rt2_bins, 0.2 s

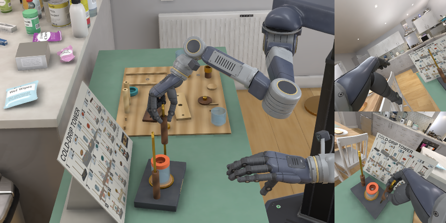R 491 -431 218, 28 20 -94, 64 -77 3, 13, tips 14 32 124, 24 60 125, 6 61 125, -10 43 56, -22 42 51. L 712 -66 288, 26 -68 -69, -43 56 -71, 96, tips 15 12 123, 21 -106 124, 4 -106 125, -13 -107 122, -28 -104 102. Base. Camera 1501 203 1013, -72 -44 -54, -50 86 -3

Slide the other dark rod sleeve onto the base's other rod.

0 128 128 105 128 128 128 254 128 128 128 128 128 128 128 128 128 128 128 128 128 128 128 128 128 128 128 128 128 0 128 128 128 128 128 128 128 128 128 128 128 128 128 128 128 128 128 128
